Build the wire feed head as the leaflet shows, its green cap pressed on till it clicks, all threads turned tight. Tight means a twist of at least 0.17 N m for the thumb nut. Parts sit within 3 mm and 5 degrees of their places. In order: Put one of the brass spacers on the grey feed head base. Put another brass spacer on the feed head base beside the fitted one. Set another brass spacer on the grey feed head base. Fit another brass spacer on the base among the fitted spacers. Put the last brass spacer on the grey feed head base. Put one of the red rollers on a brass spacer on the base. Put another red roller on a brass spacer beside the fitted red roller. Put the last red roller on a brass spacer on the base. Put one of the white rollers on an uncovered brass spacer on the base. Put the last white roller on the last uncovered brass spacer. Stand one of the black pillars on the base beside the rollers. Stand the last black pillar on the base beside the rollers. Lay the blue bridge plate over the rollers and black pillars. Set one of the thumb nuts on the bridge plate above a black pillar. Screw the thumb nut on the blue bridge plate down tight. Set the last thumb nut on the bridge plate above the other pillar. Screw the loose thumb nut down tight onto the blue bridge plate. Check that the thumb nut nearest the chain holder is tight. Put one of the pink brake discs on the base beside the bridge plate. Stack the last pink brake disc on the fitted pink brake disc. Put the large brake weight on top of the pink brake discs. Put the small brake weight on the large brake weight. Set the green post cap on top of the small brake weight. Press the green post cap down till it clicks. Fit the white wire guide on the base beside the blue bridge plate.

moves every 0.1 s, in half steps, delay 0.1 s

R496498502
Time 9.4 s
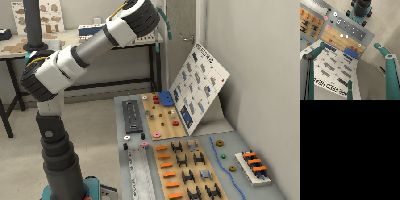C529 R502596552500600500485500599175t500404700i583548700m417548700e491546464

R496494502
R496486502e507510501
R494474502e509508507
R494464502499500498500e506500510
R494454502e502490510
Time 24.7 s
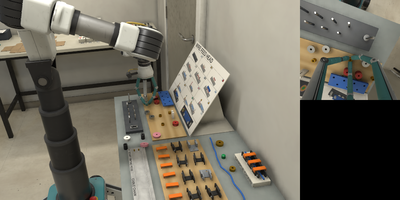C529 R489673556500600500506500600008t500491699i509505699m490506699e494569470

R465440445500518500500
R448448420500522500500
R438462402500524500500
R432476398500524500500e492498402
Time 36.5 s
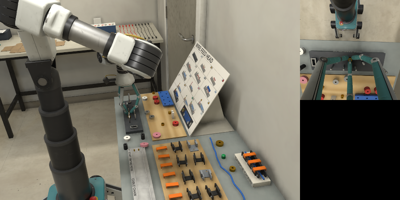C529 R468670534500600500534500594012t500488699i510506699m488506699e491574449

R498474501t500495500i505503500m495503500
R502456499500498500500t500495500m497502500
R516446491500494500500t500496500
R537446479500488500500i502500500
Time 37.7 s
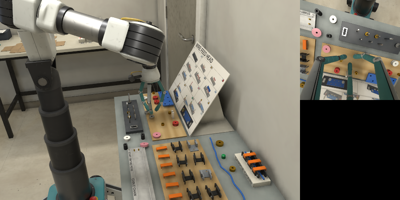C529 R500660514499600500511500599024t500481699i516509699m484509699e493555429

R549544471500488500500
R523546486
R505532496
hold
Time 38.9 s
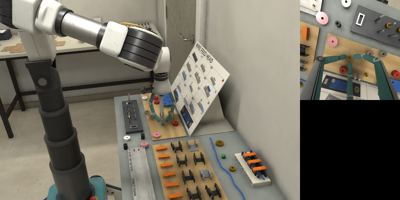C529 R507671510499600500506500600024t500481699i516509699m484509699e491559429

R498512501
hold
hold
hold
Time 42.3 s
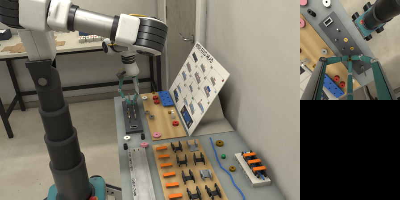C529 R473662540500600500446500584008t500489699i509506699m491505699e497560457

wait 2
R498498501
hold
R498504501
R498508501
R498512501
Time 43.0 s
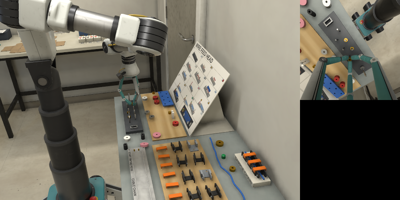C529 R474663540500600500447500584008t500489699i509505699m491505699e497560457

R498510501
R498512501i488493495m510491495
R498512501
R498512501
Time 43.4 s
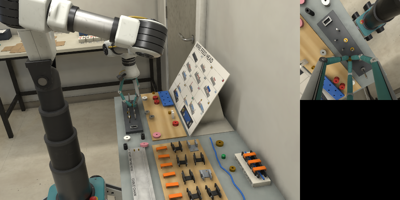C529 R474665540500600500447500584008t500489699i509505699m491505699e497562457

R499512503
R499512503
R498512501
R498512501
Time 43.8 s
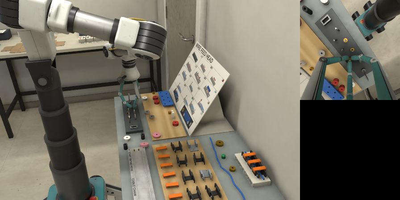C529 R474667540500600500447500584008t500489699i509505699m491504699e496563457

R498512501
R498512501e500502504
R498510501i489491495m511492495
hold
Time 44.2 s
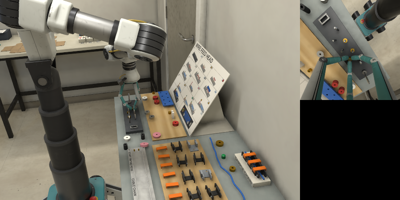C529 R473670540500600500446500584008t500489699i509505699m490504699e496564458

hold
hold
Rt500508498i491494497m509494497
R499498503500502500500t500503499i497498499m503498499
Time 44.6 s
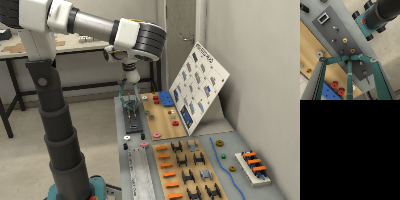C529 R474671540500600500447500584008t500489699i509504699m490505699e496564458

Rt500499500i501500500m499500500
Rt500499500i501501500m499500500
R496496502t500498500i501501500m498501500
R496490502t500498500i502501500m498501500
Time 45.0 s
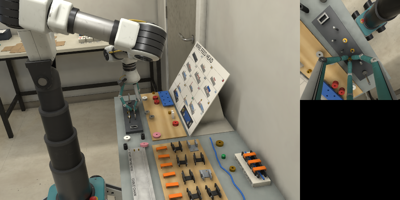C529 R474671540500600500447500585012t500487699i511506699m489506699e496564458

R498472501500498500500t500495500i505503500m496502500
R500454506t500496500m496503500
R511444526500500500500
R525448550499504498500t500499500
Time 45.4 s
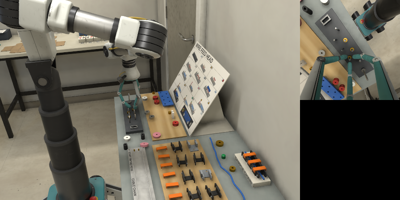C529 R474665540500600500447500585022t500482699i515508699m485508699e497562457

R540464581498506501500i501501500m499501500
R551480602498508501500
R558490615500510500500
R559494618500510500500
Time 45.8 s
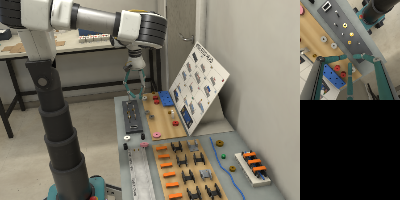C529 R481660554500600500450500587025t500481699i517509699m484509699e498559467

R559498618499510498500e482500603
R559502616501508497500e476502605
R555514607501508497500
R547526593502508499500
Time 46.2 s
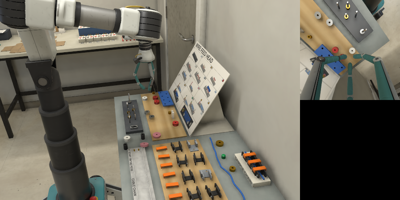C529 R494660577500600499456501590025t500481699i517509699m484509699e493560490

R531540561
R515546531
R504534509501502497500
hold
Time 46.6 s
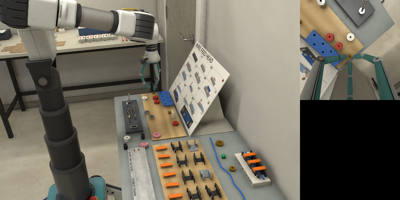C529 R498668585499600499458500591025t500481699i517509699m484509699e488565499

R500504500
hold
hold
hold
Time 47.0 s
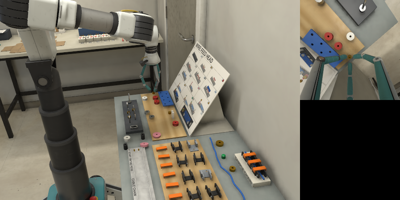C529 R498669585500600500458500591025t500481699i517509699m484509699e488565499

hold
R497504499
R497510499
R497518499
R497520499
R498516501
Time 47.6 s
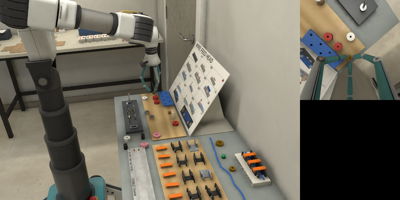C529 R498670585500600500458500591025t500481699i517509699m484509699e488566499

R498512501
hold
hold
hold
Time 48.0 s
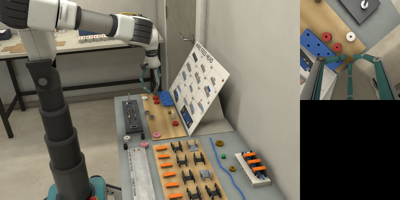C529 R498673585500600500458500591025t500481699i516509699m484509699e487568499

Rt500502500i498499500m502499500
Rt500504500i496498500m504498500
hold
Rt500504500i496498500m499500500
Rt500504501i496498501
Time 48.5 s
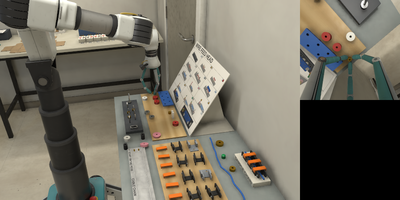C529 R498673585500600500458500591018t500486699i513507699m486509700e487568499

Rt500504501
Rt500505500i496498500
Rt500506500i495497500
Rt500506500i495497500
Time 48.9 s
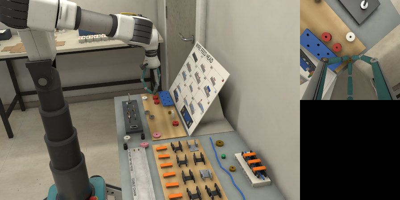C529 R498673585500600500458500591013t500491700i509506700m484509700e487568499

Rt500506500i495497500
Rt500502499i498498499m502499500
Rt500505497i493496496m508496497
Rt500508495i488493494m513493495
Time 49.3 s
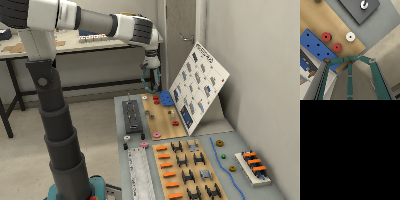C529 R498673585500600500458500591008t500495700i507504700m483509700e487568499

Rt500510496i486492494m515492495
R497496499i488495496m515491495
R497476497500498500500t500506498i490496496m511492496
R493456488500496500500t500504499i492497497m509493497e518470482
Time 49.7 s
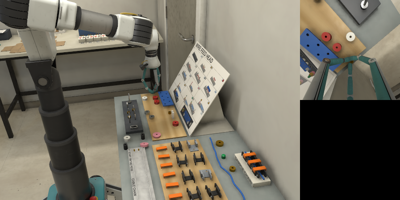C529 R498672585500600500458500591003t500499698i505501699m485508699e487567499

R482444462500492500500m509495497
R469446430500488500500
R458462403500484500500i490496496
R454476387500484500500t500506498i489494496m506497498
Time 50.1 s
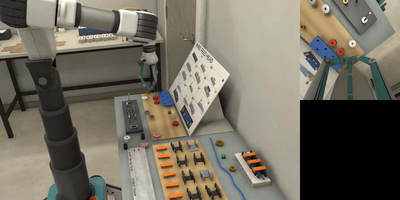C529 R494664577500600500453500588000t500499698i505503699m491505697e492562492

R451486386498484501500t500498502i499500501m497502503e527482398
R463492420i496498500m500501502e517486430
Rt500499501m501500502e507492469
Rm504498501
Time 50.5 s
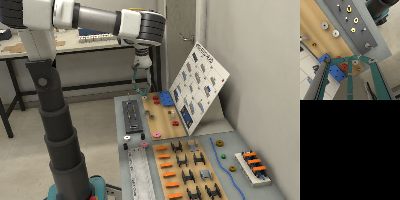C529 R487662559501600500446500584002t500497700i507504701m490506699e497559474

R497500503
R497498503500500500500m505497500
Rt500497499i499500498m502498499
R499486509500496500500t500492500i503503499m497501499
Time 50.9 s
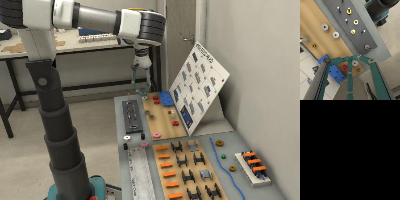C529 R487662559500600500446500584000t500496700i507503701m493504701e497559474

R499476520500488500500t500487500i508506499m492505499
R499476546500476500500t500488500i510506500m490506500
R498488570500464500500i507504500
R499504587500456500500t500497500m497502500
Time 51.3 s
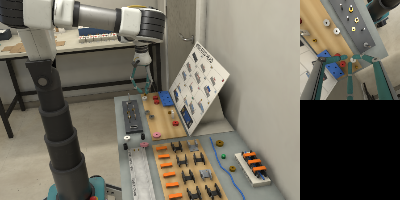C529 R487659564500600500438500579022t500482700i515509700m485509700e497557476

R500520589500454500500
R499536567500458500500
R499546544500466500500
R499538520501478497500
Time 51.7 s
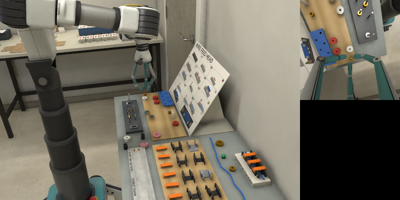C529 R487664578499600500418500558026t500481700i517510700m483510700e492560492

R499524507
hold
R498502501500500500500
hold
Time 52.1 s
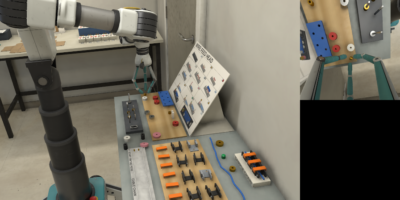C529 R488668579500600500416500554026t500481700i517510700m483510700e491562493

hold
hold
R498502501
R501506502
R501510502
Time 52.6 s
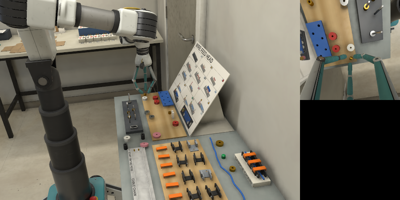C529 R488668579500600500416500554026t500481700i517510700m483510700e491562493

R501512502
R499514503
R498516501e496504506
R496516502
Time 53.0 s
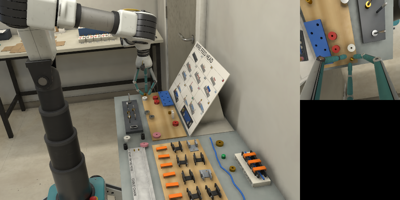C529 R488670579500600500416500554026t500481700i517510700m483510700e491563494

R496512502
R496510502
hold
hold
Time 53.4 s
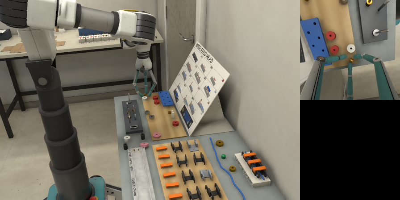C529 R488673579500600500416500554026t500481700i517510700m483510700e490564495

R500500500
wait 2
Rt500505500i496497500m504497500
hold
Rt500505500i496497500m504497500
Rt500505500i496497500m504498500
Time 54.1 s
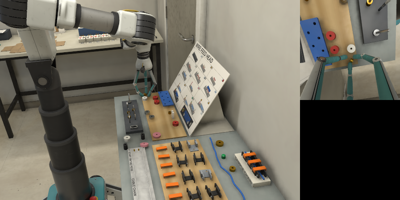C529 R488673579500600500416500554018t500485700i514508700m487508700e490564495

Rt500505500i496497500m504498500
Rt500505500i495497500m505498500
Rt500505500i499500500m501500500
Rt500505500
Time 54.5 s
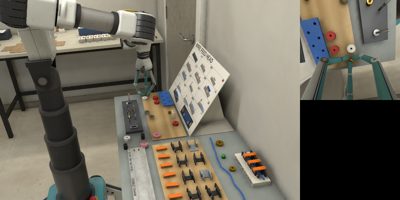C529 R488673579500600500416500554010t500491700i512506700m489506700e490564495

Rt500505500i500501499m500500499
Rt500503499i493496498m507496498
Rt500502498i491496497m508495497
Rt500502498i491495498m509495498
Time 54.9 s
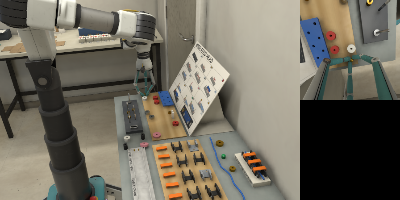C529 R488673579500600500416500554007t500496700i512506700m489506700e490564495

Ri492497498m508497498
Rt500503499
R499490498498500496500
R501472491496498491500
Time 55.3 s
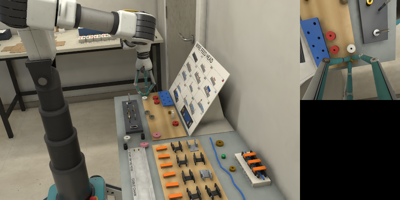C529 R488673579500600500416500554006t500496698i511505700m489505700e490564495

R505460474493496483500
R510464451488496475500
R515476431484496467500
R519488421482494466500
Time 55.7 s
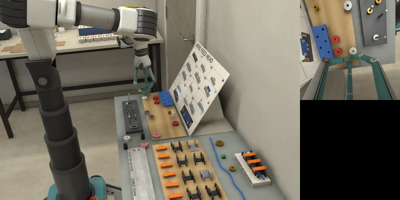C529 R490667573511599495416512552006t500496698i511505700m489505700e493558492

R522494417481494465500e511474489
R522500416481494465500e508478493
R522500417481494465500
R520502416482496466500
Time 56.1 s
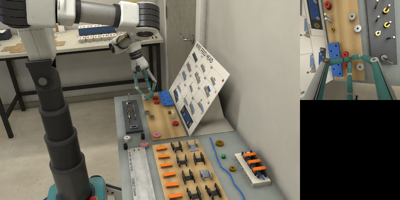C529 R495666560530594487418533548006t500496698i511505700m489505700e494555491

R522502417481496465500e501510491
R522502416479496465500e499530481
R522504416479496465500
R522504416479496465500t500502500m509497497
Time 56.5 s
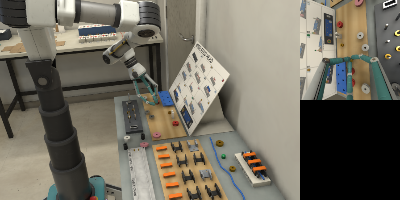C529 R501666542552582477427557539006t500496698i511505700m489505700e494558487

R522506417479496465500
R523510419479496465500
R520520427481496469500
R515530442482496473500
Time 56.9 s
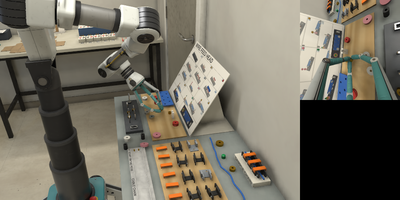C529 R506667528566569470439573531006t500496699i511505700m489505700e494560487

R508532462488498481500
R503524481494500490500e487534501
R500514496e492528490
R498508501e495524483
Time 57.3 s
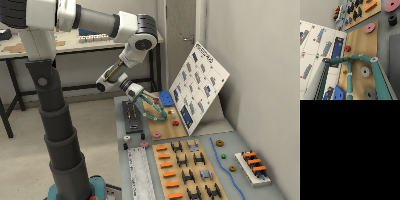C529 R509671520575557466448582524006t500496699i511505700m489505700e491567489

R498504501e498518484
hold
R498500501
hold
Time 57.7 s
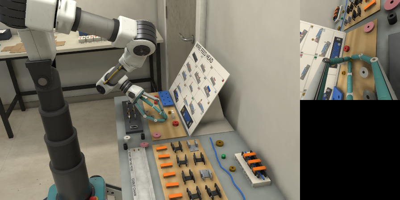C529 R509672519575557466448582524006t500496699i511505700m489505700e490570486

hold
Rt500501500i496499499m504498499
R498498501499502498500t500501500i500500501m500500501
Rt500499500i501501500m499501500
Rt500498500i501501500m499501500
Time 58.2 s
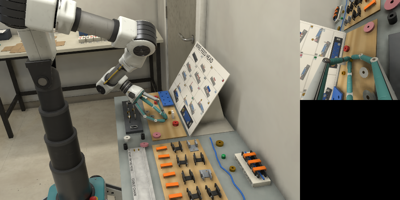C529 R509672519575556465449583524007t500496699i512505701m488505701e490571486

R499498503t500497500i502501499m498501499
Rt500497500i503502500m498502500
Rt500489500i507505500m493505500
Rt500489500i507506500m493506500
